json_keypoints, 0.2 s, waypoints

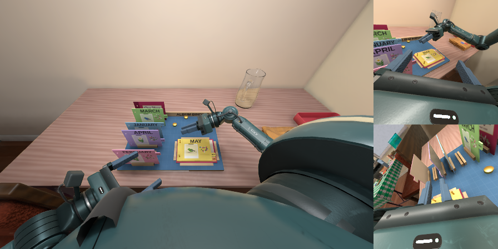R 437 -192 906, 33 88 -35, 82 -45 -36, 20. L 295 3 983, 32 -93 -20, -95 -33 1, 110. Base. Head -27 46. Camera 101 -36 1332, 62 -31 -72, -45 -89 0
{"right": {"points": [397.7, -297.6, 947.3, 420.5, -183.1, 913.0, 453.6, -201.2, 898.4]}, "left": {"points": [257.3, 113.7, 1007.2, 233.9, -18.6, 983.3, 356.9, 23.7, 982.5]}, "base": [0.0, 0.0, 0.000], "head": [-0.466, 0.811]}

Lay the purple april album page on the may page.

{"right": {"points": [408.8, -251.7, 936.0, 439.0, -140.7, 896.5, 474.9, -159.1, 892.9]}, "left": {"points": [256.9, 112.6, 1007.2, 234.4, -19.9, 983.8, 357.0, 23.3, 982.0]}, "base": [-0.4, 0.1, 0.000], "head": [-0.465, 0.810]}
